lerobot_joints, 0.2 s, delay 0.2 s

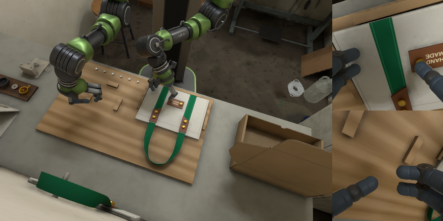R joints 12 13 97 -17 -99 -126, 527 -307 98, -11 32 -94, -32 88 34, 21, tips 0 -20 129, 12 18 130, -12 18 130. L joints -45 10 92 -42 -106 -90, 437 -37 55, 1 0 -100, 57 82 1, 71, tips 0 45 144, 12 -44 146, -12 -43 146. Torso joints 665. Base. Camera 913 -41 800, -46 3 -89, -6 100 7
{"right_j1.pos": 11.9, "right_j2.pos": 13.4, "right_j3.pos": 96.7, "right_j4.pos": -16.9, "right_j5.pos": -98.5, "right_j6.pos": -125.9, "right_grip.pos": 17, "right_thumb_x.pos": 0.0, "right_thumb_y.pos": -19.8, "right_thumb_z.pos": 129.5, "right_index_x.pos": 11.5, "right_index_y.pos": 18.5, "right_index_z.pos": 130.5, "right_middle_x.pos": -11.5, "right_middle_y.pos": 17.9, "right_middle_z.pos": 130.3, "left_j1.pos": -45.3, "left_j2.pos": 9.9, "left_j3.pos": 92.1, "left_j4.pos": -41.7, "left_j5.pos": -105.7, "left_j6.pos": -89.7, "left_grip.pos": 56, "left_thumb_x.pos": 0.0, "left_thumb_y.pos": 44.7, "left_thumb_z.pos": 143.8, "left_index_x.pos": 11.5, "left_index_y.pos": -43.7, "left_index_z.pos": 146.0, "left_middle_x.pos": -11.5, "left_middle_y.pos": -43.4, "left_middle_z.pos": 145.9, "t1.pos": 664.5, "forward.pos": 0.0, "left.pos": 0.0, "turn_left.pos": 0.0}

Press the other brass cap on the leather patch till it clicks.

{"right_j1.pos": 11.9, "right_j2.pos": 13.8, "right_j3.pos": 95.9, "right_j4.pos": -17.0, "right_j5.pos": -98.4, "right_j6.pos": -125.8, "right_grip.pos": 17, "right_thumb_x.pos": 0.0, "right_thumb_y.pos": -20.0, "right_thumb_z.pos": 129.4, "right_index_x.pos": 11.5, "right_index_y.pos": 18.2, "right_index_z.pos": 130.4, "right_middle_x.pos": -11.5, "right_middle_y.pos": 18.1, "right_middle_z.pos": 129.9, "left_j1.pos": -44.7, "left_j2.pos": 9.9, "left_j3.pos": 89.1, "left_j4.pos": -40.4, "left_j5.pos": -103.1, "left_j6.pos": -88.2, "left_grip.pos": 56, "left_thumb_x.pos": 0.0, "left_thumb_y.pos": 44.2, "left_thumb_z.pos": 145.4, "left_index_x.pos": 11.5, "left_index_y.pos": -43.5, "left_index_z.pos": 146.1, "left_middle_x.pos": -11.5, "left_middle_y.pos": -43.6, "left_middle_z.pos": 146.0, "t1.pos": 663.6, "forward.pos": -0.1, "left.pos": 0.0, "turn_left.pos": 0.0}
